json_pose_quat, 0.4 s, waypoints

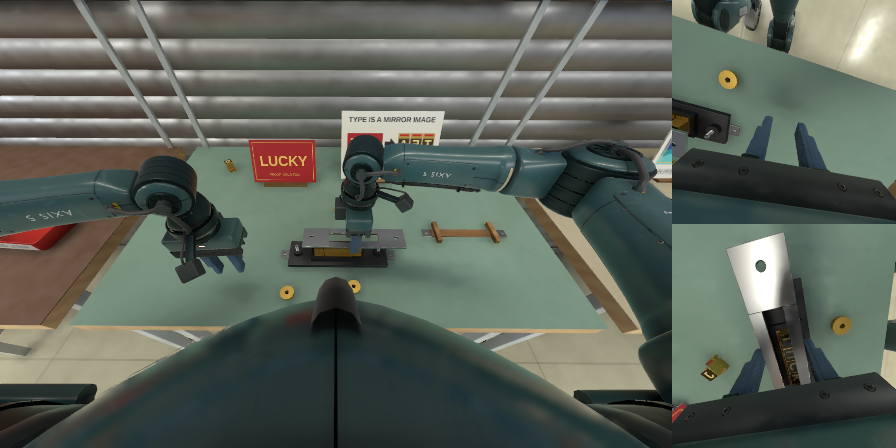R 412 -42 65, 0 1 -100, -100 1 0, 54. L 326 214 85, 0 -1 -100, -6 100 -1, 32. Base. Head 0 51. Camera 106 0 485, 63 0 -77, 0 -100 0
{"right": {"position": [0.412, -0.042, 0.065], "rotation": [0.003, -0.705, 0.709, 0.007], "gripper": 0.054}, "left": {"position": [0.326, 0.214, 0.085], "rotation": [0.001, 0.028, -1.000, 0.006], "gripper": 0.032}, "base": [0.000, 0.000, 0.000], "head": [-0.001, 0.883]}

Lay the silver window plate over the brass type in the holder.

{"right": {"position": [0.405, -0.006, 0.060], "rotation": [0.005, -0.705, 0.709, 0.008], "gripper": 0.044}, "left": {"position": [0.324, 0.217, 0.084], "rotation": [0.004, 0.043, -0.999, 0.002]}}
